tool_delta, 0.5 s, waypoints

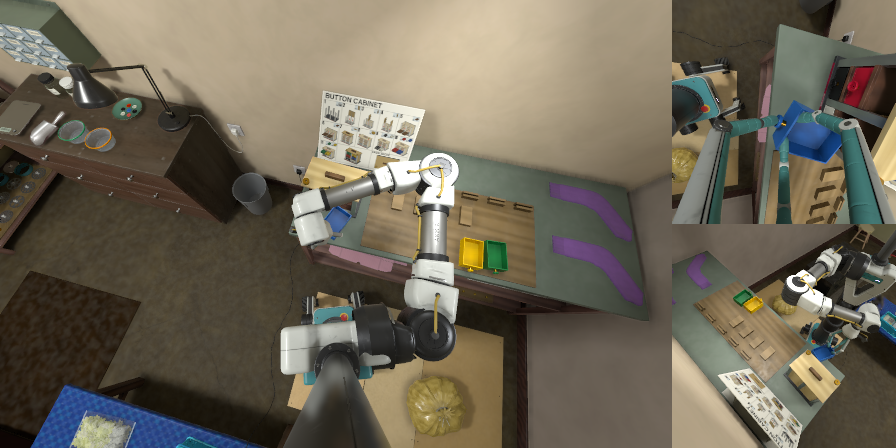R -39 904 299, 9 96 28, 58 -28 76, 31, tips 0 -17 200, 21 12 200, -21 12 199. Base. Camera 1031, 0 94 35, 100 0 0

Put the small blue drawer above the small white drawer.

R486514526500499463486t500514496i498490498m502490498 B500500500
